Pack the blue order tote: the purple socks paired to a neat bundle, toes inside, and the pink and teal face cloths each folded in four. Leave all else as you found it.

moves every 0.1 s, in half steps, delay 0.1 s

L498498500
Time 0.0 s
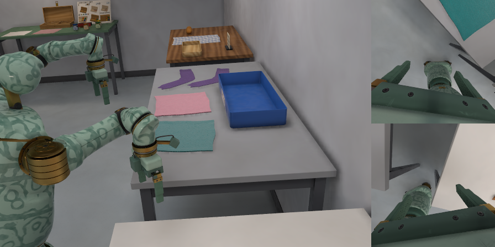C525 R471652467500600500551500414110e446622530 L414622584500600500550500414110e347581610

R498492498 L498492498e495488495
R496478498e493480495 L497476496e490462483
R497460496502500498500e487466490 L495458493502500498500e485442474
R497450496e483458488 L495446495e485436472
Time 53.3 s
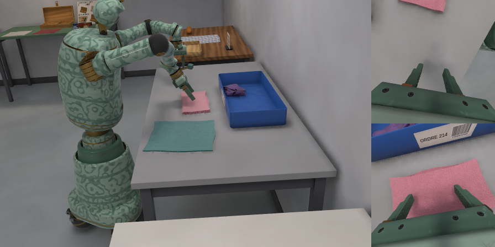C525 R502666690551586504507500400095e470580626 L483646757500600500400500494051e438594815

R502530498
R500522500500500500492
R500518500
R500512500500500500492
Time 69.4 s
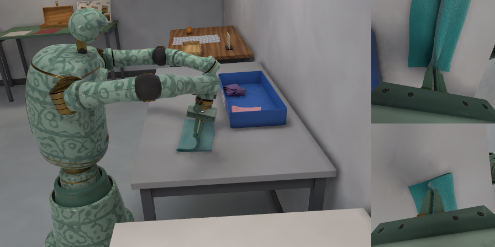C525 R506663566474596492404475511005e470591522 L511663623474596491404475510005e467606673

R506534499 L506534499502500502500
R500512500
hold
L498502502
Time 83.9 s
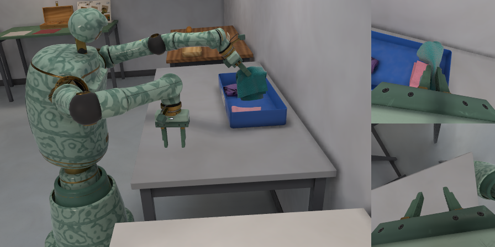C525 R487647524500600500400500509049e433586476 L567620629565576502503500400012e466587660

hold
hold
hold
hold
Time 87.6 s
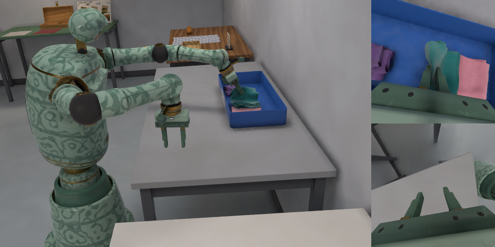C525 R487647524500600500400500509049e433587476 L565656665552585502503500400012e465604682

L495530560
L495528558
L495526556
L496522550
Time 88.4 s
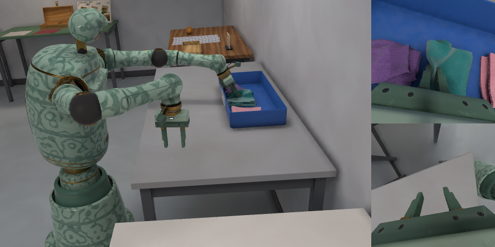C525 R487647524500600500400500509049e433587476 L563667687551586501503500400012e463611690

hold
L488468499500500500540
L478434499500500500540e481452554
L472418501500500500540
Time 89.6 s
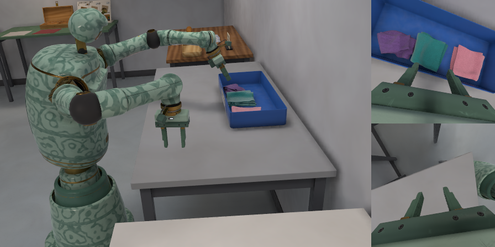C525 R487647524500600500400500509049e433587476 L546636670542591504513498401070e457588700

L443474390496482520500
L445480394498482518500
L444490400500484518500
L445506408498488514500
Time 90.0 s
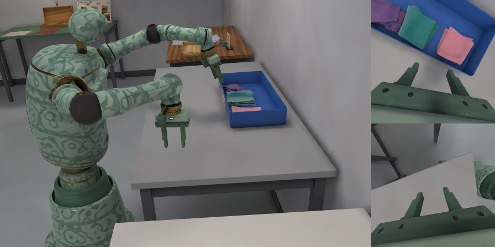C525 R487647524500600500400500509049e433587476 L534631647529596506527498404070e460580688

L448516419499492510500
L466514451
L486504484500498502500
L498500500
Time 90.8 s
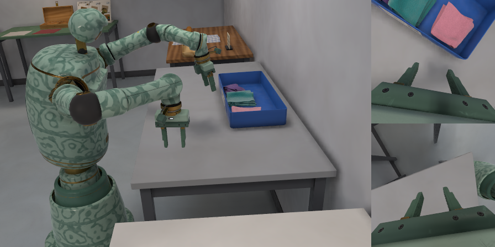C525 R487647524500600500400500509049e433587476 L524634630521598508534500406070e462578679

hold
hold
hold
hold
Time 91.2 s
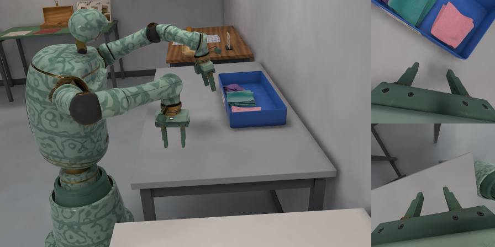C525 R487647524500600500400500509049e433587476 L524634630521598508533500406070e462578679

hold
hold
hold
hold
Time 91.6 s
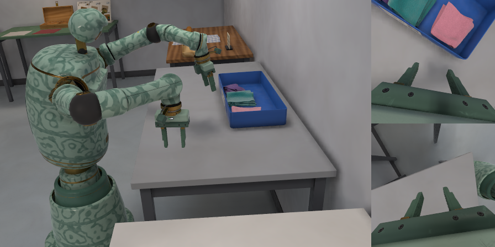C525 R487647524500600500400500509049e433587476 L524634630521598508533500406070e462578679

done
